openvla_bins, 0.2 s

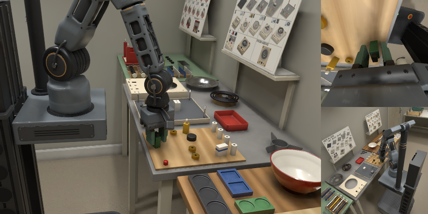R -14 101 932, -4 92 39, -86 17 -48, 34. Base. Camera 501, 5 -92 -40

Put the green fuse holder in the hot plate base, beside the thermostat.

128 128 128 128 128 128 0 128 128 128
